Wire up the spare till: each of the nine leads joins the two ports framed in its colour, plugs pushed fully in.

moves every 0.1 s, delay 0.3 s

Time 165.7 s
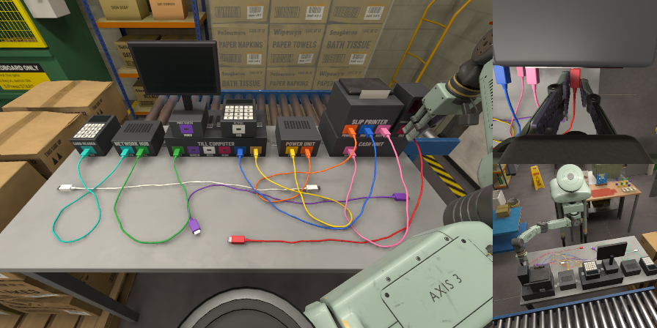C545 R622592375499597525600500500016e582560284 E500545

R500501510
R500501505502500499500
R500501500501500499500
R500501499
hold
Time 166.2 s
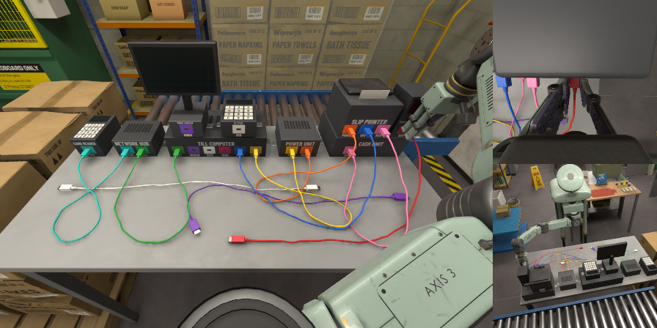C545 R622592376499597526600501500016e581560286 E500545

hold
R499500500500500500510
hold
R500500500
hold
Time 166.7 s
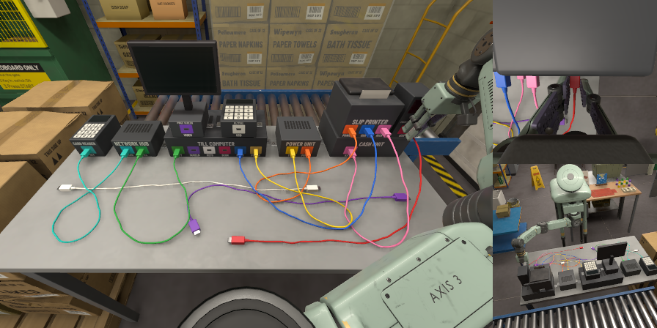C545 R622592375500596526600500500016e582560283 E500545

R500499500
R500492496e500492497
R500484490
R499481480
R496483473500498500516
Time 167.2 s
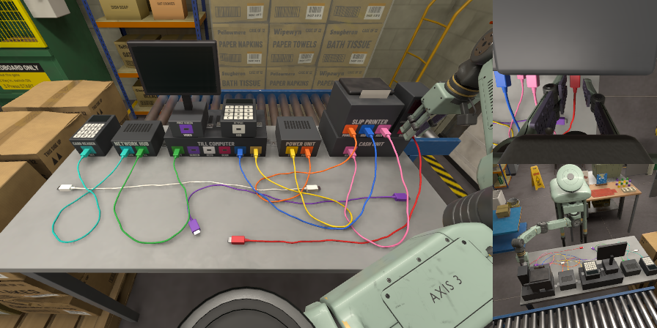C545 R622591375500596526600500500026e582560283 E500545

R486486472500494500500
R472488475500490501500e508496466
R458491476499485501500
R448493476499481501500
R443496475500479501500e506506470
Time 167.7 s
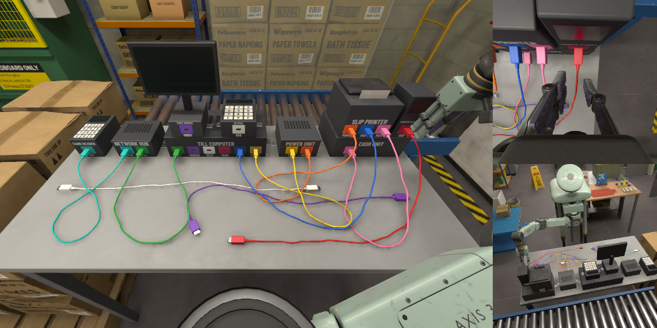C545 R619583365499596527600500504031e585557272 E500545

R443499474500479501500e505507473
R442500474499479501500e503507477
R442500475499479501500e502507483
R441500474499478501500e501503484
R442500474499478501500e498492483
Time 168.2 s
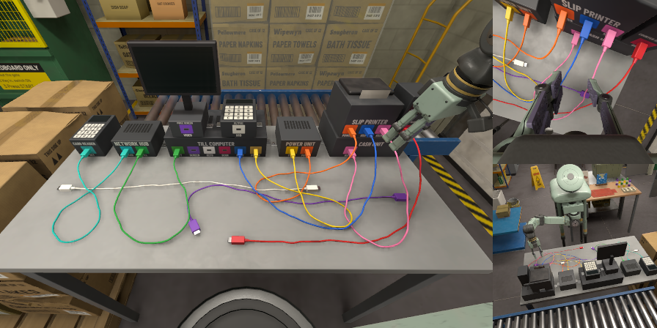C545 R592580351491596525593499537042e589559254 E500545

R441500474499478501500e498493487
R441500474499478501500e500501495
R441499474499478502500e501504501
R441499474500478502500e501503505
R441500475500479501500e501502510
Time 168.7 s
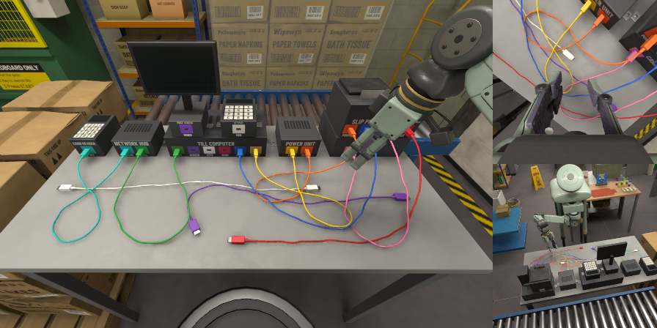C545 R564580338484597520574499567042e589557244 E500545

R442501475499479501500e501501514
R443507475499479501500e500501518
R445513476499479501500e500502522
R447525477500480501500e501509524
R454535480500483501500e501513523
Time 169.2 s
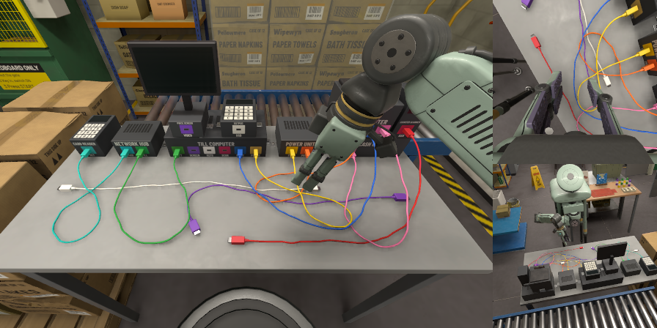C545 R529580322477597511539499592042e589558247 E500545

R462539483499486501500e501514522
R470537487499489501500e501513519
R480528492500493501500
R487518495500496501500
R494508497500498501500
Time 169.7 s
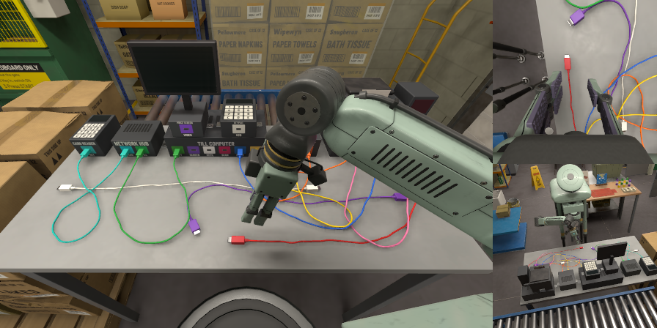C545 R504595310475597502507500600042e589562259 E500545

hold
hold
hold
R501509501497500500485
R502519502495501500500
